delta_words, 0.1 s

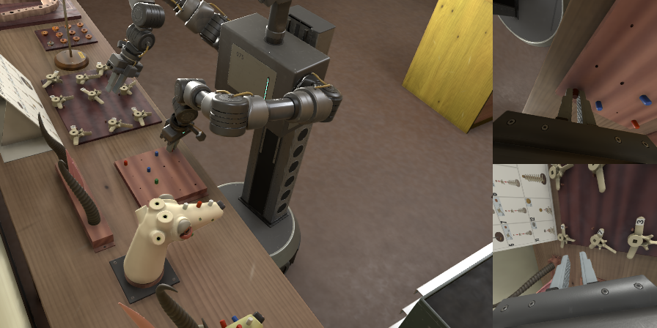R -331 986 1356, -43 86 -27, 62 50 60, 20. L -112 1120 1235, -20 97 15, -61 0 -79, 10. Base. Camera 1162, 9 68 72, 99 -13 0

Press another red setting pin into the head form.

R right 0 L up 5 close 10 B500500500
